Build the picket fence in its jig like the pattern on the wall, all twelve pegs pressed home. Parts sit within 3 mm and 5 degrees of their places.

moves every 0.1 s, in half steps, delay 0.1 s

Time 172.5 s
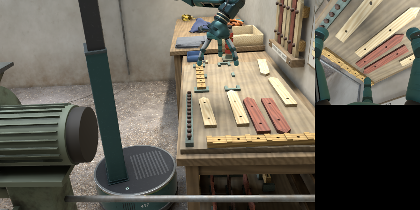C524 R557589559500600500597500525148t500416653i573542653m427542653e523519604

hold
R503500501
R511502507499502498500
R525508516498504494500
R540512528496506489500e511520519
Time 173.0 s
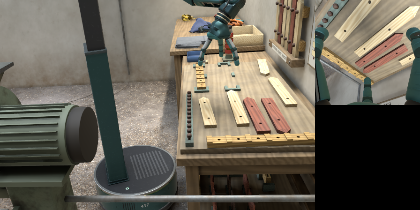C524 R558589560501600500597499524148t500416653i573542653m427542653e524518604

R556518541494510485500e517526528
R570520555494514483500e520520535
R581522568492518479500e524520542
R588524582494520477500e524524549
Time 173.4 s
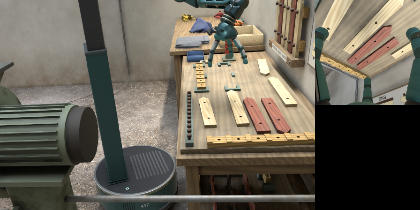C524 R572593569512599495598489516148t500416653i573542653m427542653e527522610

R589526597497524475500e523526556
R589526612499528475500e524530559
R585528626504530475500e519532568
R577528638507532478500e516532571
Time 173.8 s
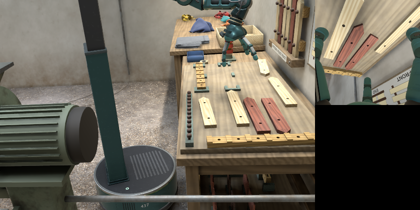C524 R591599592528595488596472498148t500416653i573542653m427542653e532527622

R565526651510536481500e513534576
R551526660512538485500
R534526667515540490500
R517526671518540496500
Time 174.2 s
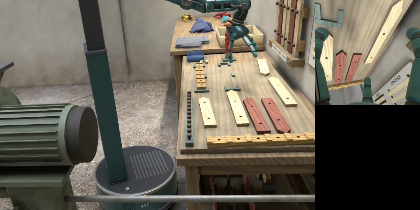C524 R604605625536592486587461470148t500416653i573542653m427542653e534534638

R499526671519538499500
R481524667519536506500
R466522660519534512500
R456520651518532515500
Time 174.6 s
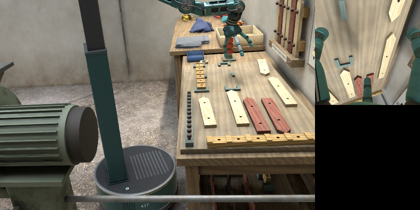C524 R602610662530595489576469442148t500416653i573542653m427542653e533541655

R446518642517530517500
R441514629516526520500
R439510612514520520500
R439506595511516519500
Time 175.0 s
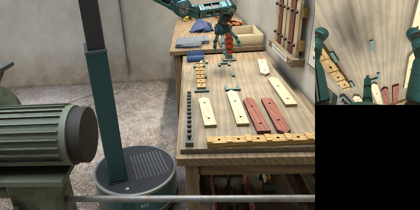C524 R590613691515599495564486425148t500416653i573542653m427542653e528547668

R446504578509514518500
R455504562506512517500
R467502544505508513500
R479500525503504507500
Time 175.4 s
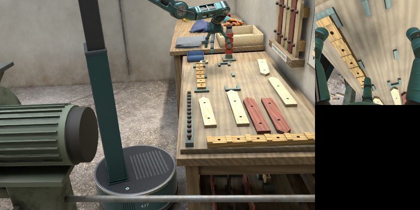C524 R578614707502600499558498418148t500416653i573542653m427542653e524550675

R491500510
hold
hold
B500500499
B500500495
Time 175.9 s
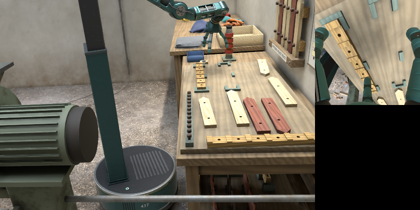C524 R576614710500600500557500418148t500416653i573542653m427542653e523551676

B499500489
B499500481
B498500473
R501498497 B498500466
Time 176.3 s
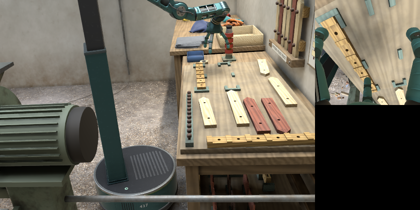C524 R578615706500600500554500416148t500416653i573542653m427542653e524551673

B498500460
R501500497 B498500454
B497500448
B496500442
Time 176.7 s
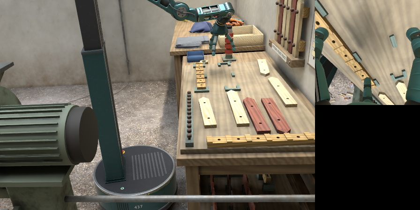C524 R582614688500600500544500410148t500416653i573542653m427542653e525551663

B496500437
B496500433
R499500498 B496500429
R499500498500502500500 B496500425
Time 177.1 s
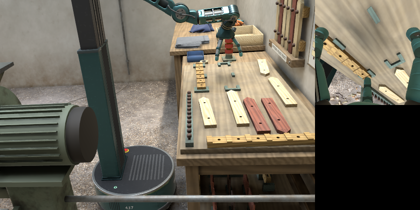C524 R585614661500600500527500404148t500416653i573542653m427542653e524551646

B495500421
B495500419
B495500416
B495500415
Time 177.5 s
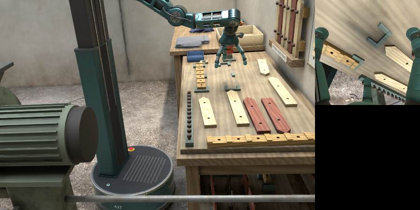C524 R582615626500600500503500400148t500416653i573542653m427542653e519551626

R500500500 B495500414
B495500415
B495500416
B495500416
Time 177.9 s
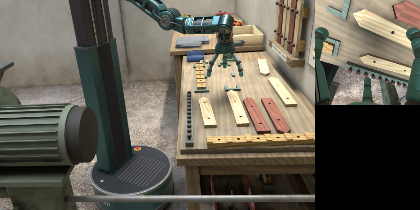C524 R569615590500600500478500403148t500416653i573542653m427542653e508551606

B495500417
B495500421
B495500424
B495500428
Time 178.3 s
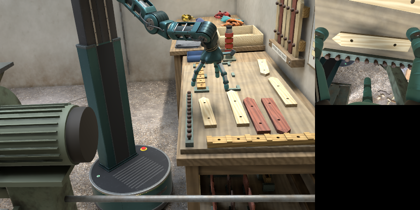C524 R548614560500600500455500411148t500416653i573542653m427542653e493551591

B496500431
B496500437
B497500442
R503500501 B497500448
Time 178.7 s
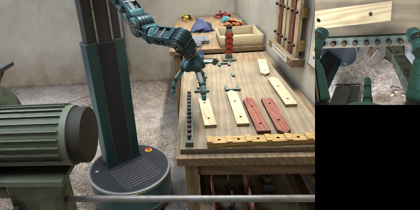C524 R525614539500600500437500422148t500416653i573542653m427542653e478551580

B497500454
B497500461
B498500467
B498500474
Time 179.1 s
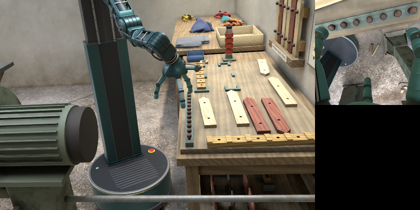C524 R508614528500600500427500432148t500416653i573542653m427542653e466551575

B499500481
R503500501500498500500 B499500488
B501500495
B508500500
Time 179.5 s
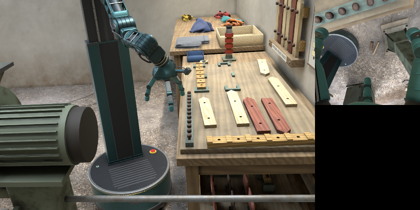C524 R499614524500600500423500436148t500416653i573542653m427542653e461551574

B522500501
B537500502
B549500503
B556500503
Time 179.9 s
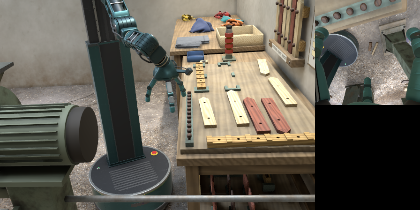C524 R501613517500600499423500436148t500416653i573542653m427542653e464551566

B558500502
B554500502
B546500502
B534500501
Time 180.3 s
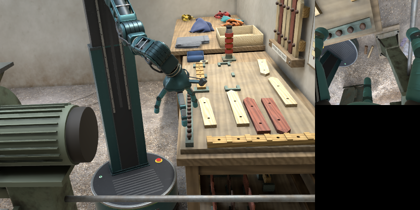C524 R511615493500600500423500436148t500416653i573542653m427542653e472551543

B518500500
B505500502
B500500507
B500500515
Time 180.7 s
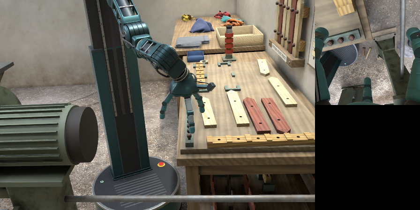C524 R515615484500600501424500435148t500416653i573542653m427542653e476551534

B502500525
R503504497 B503500534
R505504496 B504501542
B504501550
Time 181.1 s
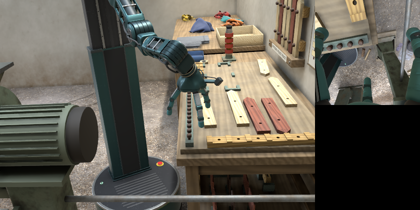C524 R524614490500600500428500430148t500416653i573542653m427542653e482551536

R501498504 B504501557
B505501564
B506501569
R502502499 B506501574
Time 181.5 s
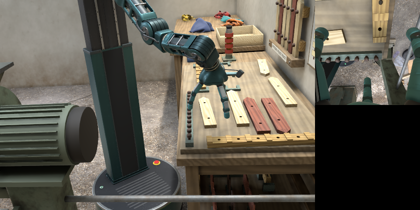C524 R545614504500600500441500419148t500416653i573542653m427542653e496551542

B506501577
R501500502 B506501580
B506501581
B506501582
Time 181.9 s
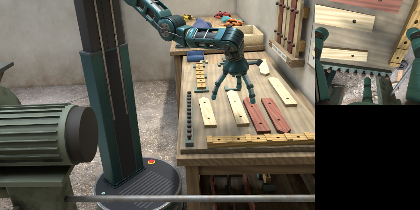C524 R570615528500600500461500408148t500416653i573542653m427542653e512551554

B506501582
B506501581
B506501578
B506501575
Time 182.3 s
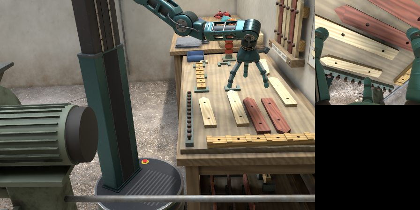C524 R589614559500600500485500401148t500416653i573542653m427542653e527551571

B505501571
B505501565
B505501559
R499500498 B504501553
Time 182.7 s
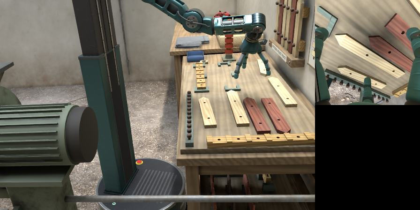C524 R598615590500600500506500400148t500416653i573542653m427542653e536551588

B503501546
B502501538
R499498498 B502501529
B501501521
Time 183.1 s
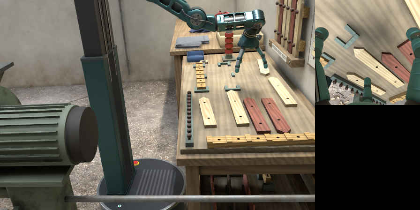C524 R601615611500600500521500402148t500416653i573542653m427542653e539551600

B501501512
R500500496
hold
hold
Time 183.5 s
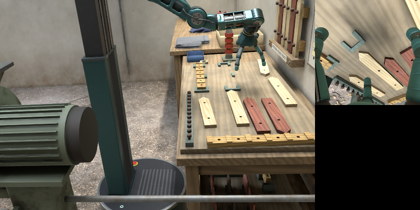C524 R602614616500600500525500403148t500416653i573542653m427542653e540551603

hold
hold
R497502482500486500500t500502500i499499500m501499500 B500500500
R495504459499472498500t500507500i494497500m506497500
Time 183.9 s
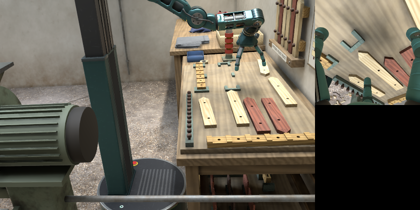C524 R602614616500600500524500403148t500416653i573542653m427542653e540551603

R493504436497460497500t500512500i490494500m510494500
R491506424497450497500t500511500i490494500m510494500
R491504418496444495500t500508500i491495500m509495500
R493502417493442492500t500505500i491495500m509495500
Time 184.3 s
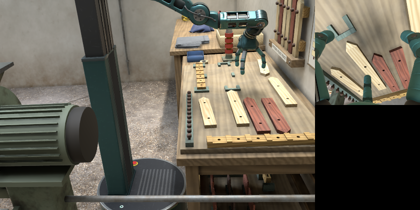C524 R601616604502600499551498414129t500427653i563536653m437536653e544545598

R497502418492442490500t500504500i491495500m509495500
R497504418492442490500t500506500i491495500m509495500
R495504419490442491500t500507500i491495500m509495500
R490504421491442493500t500508500i490494500m510494500
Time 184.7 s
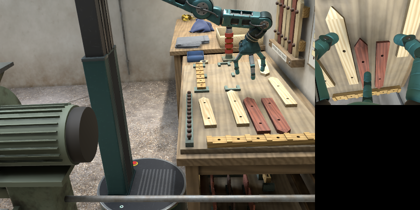C524 R600616585510599497582490443108t500434653i552530653m448530653e546539591

R482506423493442498500t500508500i496498500m504498500
R472508425493442503500t500508500i496498500m504498500
R465508428494442507500t500508500
R459510430498444511500t500500499i494496499m506496499
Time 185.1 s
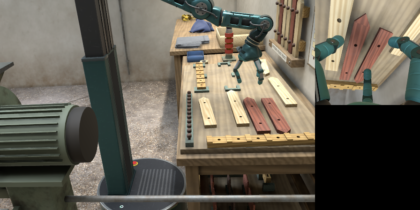C524 R596618568514599497598485484090t500444653i545526653m455526653e544539585

R458510428499442513500t500513498i478487495m522487495
R457510424498442511500t500501500i498499500m502499500
R461510423498442511500t500502501i506503501m494503501
R464510421497442510500t500497501
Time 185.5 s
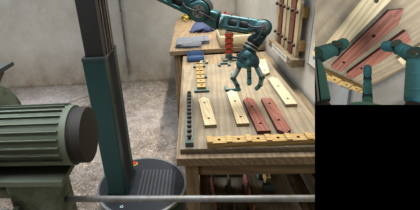C524 R587620552507600500596493526062t500454652i531518651m469518651e542541580

R471508417498442507500
R472510414500442504500
R477506410499442503500
R477506410496442501500
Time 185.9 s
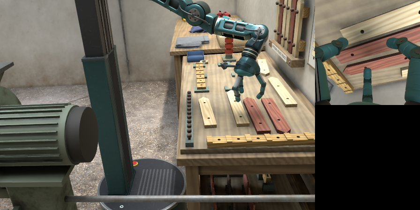C524 R580622534501600501576498565081t500451653i542524653m458524653e537543573

R481508409493442498500
R482512411490442497500
R488516415483444495500
R492522422476448492500
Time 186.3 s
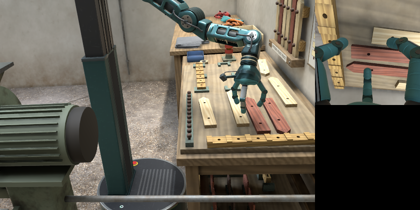C524 R576623514501600498542502591081t500451653i542524653m458524653e530548567

R492524426468452488500
R493522428464458483500
R489520436461464480500
R489516447460470479500
